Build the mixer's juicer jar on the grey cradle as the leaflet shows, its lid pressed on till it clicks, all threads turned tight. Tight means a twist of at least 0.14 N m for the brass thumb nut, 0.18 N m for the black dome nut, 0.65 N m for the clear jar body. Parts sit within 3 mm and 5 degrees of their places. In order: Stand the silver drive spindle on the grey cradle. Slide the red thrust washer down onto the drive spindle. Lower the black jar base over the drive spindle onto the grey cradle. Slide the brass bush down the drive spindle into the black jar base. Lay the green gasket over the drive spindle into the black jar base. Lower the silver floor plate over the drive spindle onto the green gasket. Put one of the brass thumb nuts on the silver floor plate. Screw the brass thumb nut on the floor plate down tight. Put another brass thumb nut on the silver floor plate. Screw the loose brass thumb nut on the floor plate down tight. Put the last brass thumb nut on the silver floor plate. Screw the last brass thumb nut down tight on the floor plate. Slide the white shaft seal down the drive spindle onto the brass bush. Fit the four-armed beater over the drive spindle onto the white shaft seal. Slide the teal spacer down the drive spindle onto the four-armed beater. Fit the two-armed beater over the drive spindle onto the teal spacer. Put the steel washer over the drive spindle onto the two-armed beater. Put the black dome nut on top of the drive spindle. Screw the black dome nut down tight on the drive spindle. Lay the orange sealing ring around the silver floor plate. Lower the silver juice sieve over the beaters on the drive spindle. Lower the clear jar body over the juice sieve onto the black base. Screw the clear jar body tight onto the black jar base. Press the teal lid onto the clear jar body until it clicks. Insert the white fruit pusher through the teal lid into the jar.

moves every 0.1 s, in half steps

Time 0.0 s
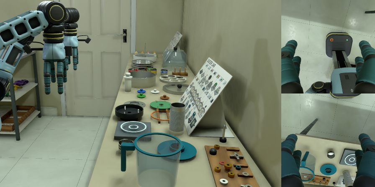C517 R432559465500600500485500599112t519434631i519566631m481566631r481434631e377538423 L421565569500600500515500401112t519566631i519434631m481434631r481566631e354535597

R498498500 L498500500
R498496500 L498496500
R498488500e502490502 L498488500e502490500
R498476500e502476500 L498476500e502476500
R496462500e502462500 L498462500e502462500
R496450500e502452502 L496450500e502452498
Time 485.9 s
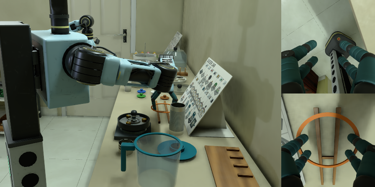C517 R530612561500600500400500501073t518455631i519544631m481544631r481456631e518557485 L432574613500600500584500446042t518529631i519471631m481471631r481529631e362549606

R474414468i500522495m500525494r500480496
R456416446t501483497i500523495
R439434423i500524495m500526494r500479496
R422456404t501482496m500527493
R412476393i500525494r500478495
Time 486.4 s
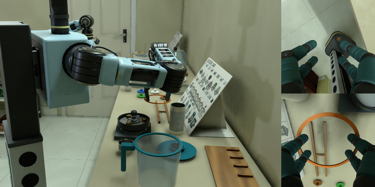C517 R519598549501600501400501501073t518455631i519544631m481544631r481456631e524554474 L432574613500600500584499446042t518529631i519471631m481471631r481529631e362549606

R407488388t501481496i500526494m500528493r500477495e526502416
R406494386m500529492e521496419
R406494386t501480496i500527493r500476495
R412496393m500530492r500475495
R422498406t501479496i500528493m500531492
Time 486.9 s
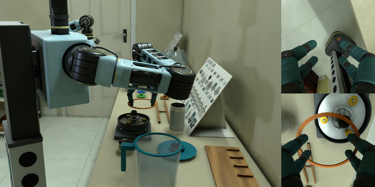C517 R501597527501600501400501501073t518455631i519544631m481544631r481455631e528554458 L432574613500600500584499446042t518529631i519471631m481471631r481529631e362549607

R440508426m500532491r500474494e504492460
R458524448t502478495i500529492e505490468
R474540468i500530492m500533491r500473494
R485548483i500531492m500534490r500473493
R493546492t502477495r500472493
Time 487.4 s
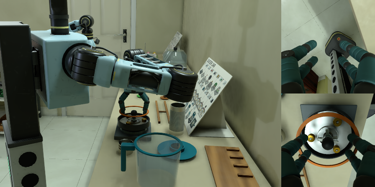C517 R494603519500600500400500501073t518455631i519544631m481544631r481455631e529554451 L432574613500600500584500446042t518529631i519471631m481471631r481529631e362549607

R497536495t502477494i500532491m500535489
R498522498t502476494i500533491m500536489r500471492
Rr500470492
Rt502475494i500534490m500537488
R501502496m500538488r500469492
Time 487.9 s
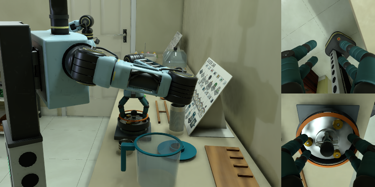C517 R494607519500600500400500501073t518455631i519544631m481544631r481455631e528556451 L432574613500600500584500446042t518529631i519471631m481471631r481529631e362549607

Ri500535489m500539487r500469491
Rt502474493i500536489r500468491
Rm500540487
R498504498t502473493i500537488m500541486r500467490
R498510498
R500514500t502472493i500538488m500542485r500466490
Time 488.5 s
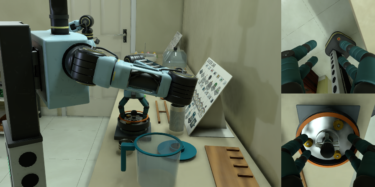C517 R494607519500600500400500501073t518455631i519544631m481544631r481455631e528557451 L432574613500600500584500446042t518529631i519471631m481471631r481529631e362549607

R500516498
R500516498t502471492i500539487m500543484r500465489
R498516498i500540487m500544484
Ri500540486r500464489
Rt502470491i500541485m500544483
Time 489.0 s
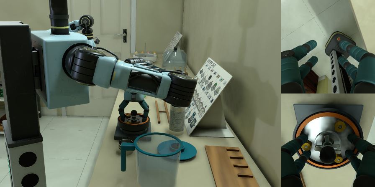C517 R494611519500600500400500501073t518455631i519544631m481544631r481455631e528558451 L432574613500600500584500446042t518529631i519471631m481471631r481529631e362549607

Ri500542485m500545483r500463488
Rt501488498i500519496m500521495r500484497
Rt500505500i500492500m500492500r500509500
Rt500518498i500473496m500473496r500527496
Rt500526497i500461492m500461492r500539492
Rt500498500i500504500m500504500r500496500
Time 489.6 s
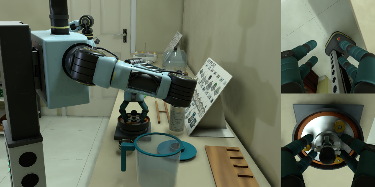C517 R494611519500600500400500501049t519465630i519531630m481531630r481469631e528558451 L432574613500600500584500446042t518529631i519471631m481471631r481529631e362549607

hold
Ri500521502m500523502r500479502
Ri500511500m500511500r500489500
Ri500504500m500504500r500496500
Rt500498500
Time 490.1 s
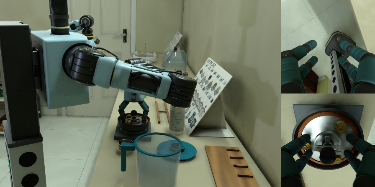C517 R494611519500600500400500501065t519459631i519541631m481541631r481459631e528558450 L433574613500600500584500446042t518529631i519471631m481471631r481529631e362549607

R498490498
R498474498t500498500
R500452498
R500430498t500499500
R498416498t500501500
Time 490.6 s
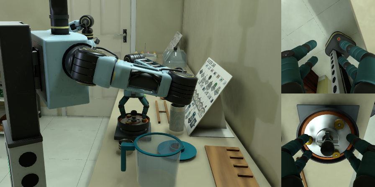C517 R494605519500600500400500501068t519457631i519542631m481542631r481458631e529556451 L432574613500600500584500446042t518529631i519471631m481471631r481529631e362549607

R498412498
R498422498
R498438498e504462509
R498456498e503464507
R498468498e504462501
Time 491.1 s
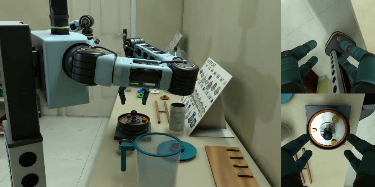C517 R494591519500600500400500501067t519458631i519542631m481542631r481458631e530548453 L432574613500600500584500446042t518529631i519471631m481471631r481529631e362549607

R500480498e502472500
hold
hold
hold
hold
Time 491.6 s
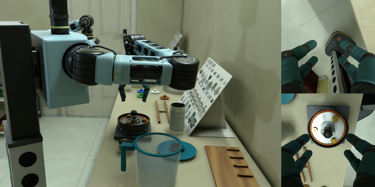C517 R494588519500600500400500501067t519458631i519542631m481542631r481458631e530545453 L432574613500600500584500446042t518529631i519471631m481471631r481529631e362549607

B498505495
B492516482
B485530466
B481541455
B479545452
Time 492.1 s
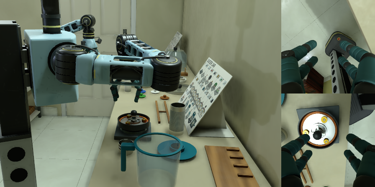C517 R486588519500600500401500510067t519458631i519542631m481542631r481458631e516545450 L433574618500600500579500439042t518529631i519471631m481471631r481529631e362549618

B481541456
B486530467
R506502492 B493515483
hold
hold
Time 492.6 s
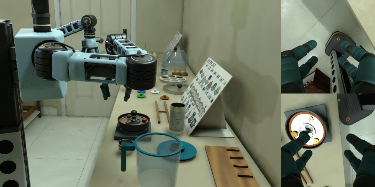C517 R477588521500600500402500520067t519458631i519542631m481542631r481458631e499545448 L434574625500600500573500431042t518529631i519471631m481471631r481529631e364548632

hold
hold
hold
hold
hold
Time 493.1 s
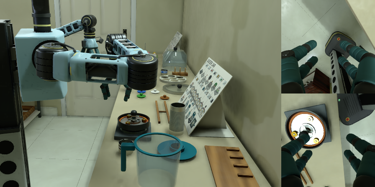C517 R476588521500600499402500520067t519458631i519542631m481542631r481458631e500545449 L433574625500600500573499432042t518529631i519471631m481471631r481529631e363549632

hold
hold
hold
R514498498t500496500i500503500m500504500r500497500
R536498499t500494500i500506500m500507500r500494500
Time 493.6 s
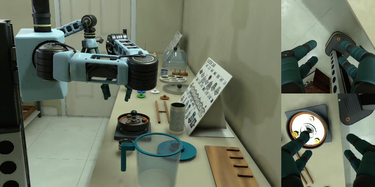C517 R477588521500600500402500520068t519458631i519542631m481542631r481458631e500545449 L434574625500600500573500431042t518529631i519471631m481471631r481529631e363549632

R564496498m500506500
R586496498
R608494499
R622494499
R632494499
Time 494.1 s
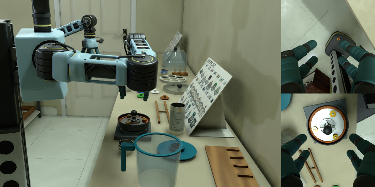C517 R497587521499600499402499520079t519452631i519547631m481548631r481453631e499544446 L434574625500600500573500431042t518529631i519471631m481471631r481529631e363549632

R636494497
R638492497
R638492497
R632492499
R624494499
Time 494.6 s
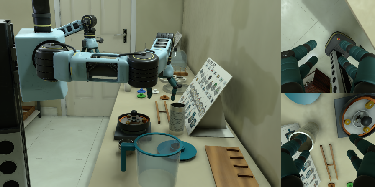C517 R525586522498600499402499520079t519452631i519548631m481548631r481452631e500543450 L434574625500600500573500431042t518529631i519471631m481471631r481529631e363549632

R606498499
R584504498502498496500
R556514497
R534524497
R516528498
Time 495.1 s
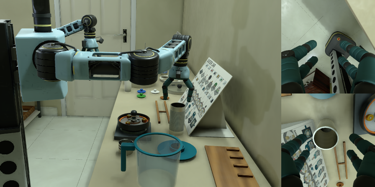C517 R539588522499600500402499519079t519452631i519548631m481548631r481452631e500542456 L434574625500600500573500431042t518529631i519471631m481471631r481529631e363549632

R506524498
hold
R498506498
hold
hold
hold
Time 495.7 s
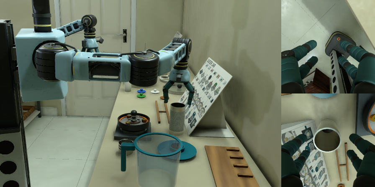C517 R540590522500600500402500519079t519452631i519548631m481548631r481452631e500544456 L434574625500600500573500431042t518529631i519471631m481471631r481529631e363549632

R500510496
R500522494
R500532494
R500536496
R500534498
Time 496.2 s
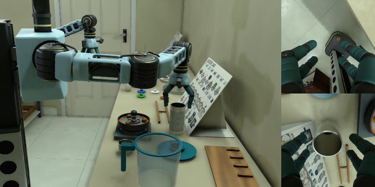C517 R540595522500600500402500519079t519452631i519548631m481548631r481452631e500545456 L434574625500600500573500431042t518529631i519471631m481471631r481529631e363549632

R498532498
R498526498
R498518498
R498510498500502500500
hold
